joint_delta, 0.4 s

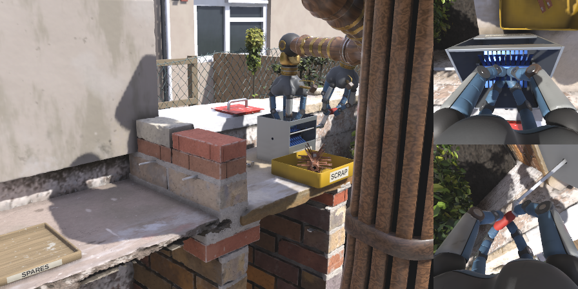R joints 81 59 -91 113 55 -84 15, 640 -433 152, 29 6 -95, 93 23 30, 16, tips 0 -20 178, 39 -1 178, 0 16 179, -37 0 178. L joints -82 66 86 86 -65 -89 -36, 609 -180 130, 4 0 -100, -84 54 -3, 8, tips 0 17 178, 13 3 178, 0 -11 179, -11 1 179. Torso joints 394. Base. Camera -693 857 488, 84 -48 -25, -50 -87 -1

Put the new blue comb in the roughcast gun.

R500500501500502500499485t501515491i475501488m501472481r522501491 L500500500500500500500521t500513501i514498500m500486500r486500500 B500500500
